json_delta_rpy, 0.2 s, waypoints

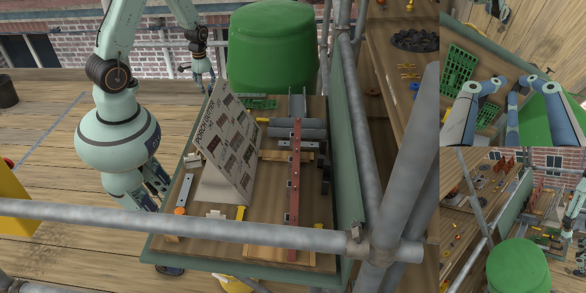R 229 310 111, -1 -1 -100, 0 100 -1, 26, tips 0 -21 147, 18 11 147, -18 10 146. Base. Camera 619 -947 879, -21 73 -65, 98 18 -11

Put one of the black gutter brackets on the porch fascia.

{"arm": {"position": {"x": 23.8, "y": 7.9, "z": 6.8}, "rotation": {"roll": 0.0, "pitch": 0.0, "yaw": 27.4}, "thumb": {"thumb_x": 0.0, "thumb_y": -0.3, "thumb_z": -0.2}, "index": {"index_x": -0.4, "index_y": -0.4, "index_z": 0.2}, "middle": {"middle_x": 0.3, "middle_y": 0.1, "middle_z": 0.5}}, "base": {"forward": -0.1, "left": 0.3, "turn_left": 0.0}}
